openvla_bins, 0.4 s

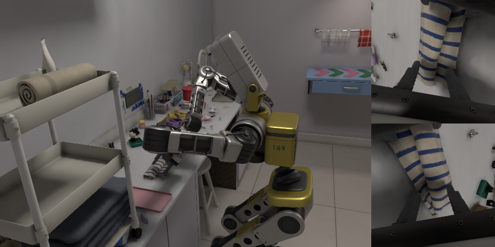R -73 148 1505, -51 69 52, -77 -63 8, 52. L -111 188 1413, -51 68 52, 77 63 -7, 52. Base. Camera 1492, -6 -93 -37

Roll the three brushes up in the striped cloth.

143 125 120 119 138 105 127 142 125 121 119 137 106 127 128 128 128
